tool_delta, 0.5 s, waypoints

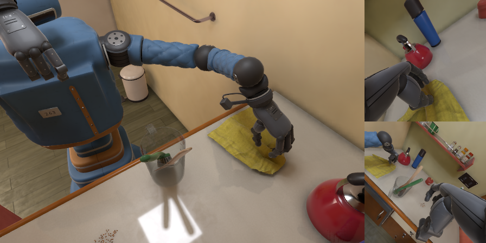R -294 287 406, 0 100 0, 68 0 -74, 28, tips 17 16 108, 27 77 109, 6 44 75, -13 40 66. L 208 531 378, 1 100 0, -71 1 70, 29, tips 17 -24 124, 26 -70 125, 6 -69 125, -15 -69 121. Camera 602, -4 74 67, 100 5 0

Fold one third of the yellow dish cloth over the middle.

R500500500500500500501t500500500i500500500m500500500r500501499 L526489506500500495499t500500500i500499500m500500500r500500500
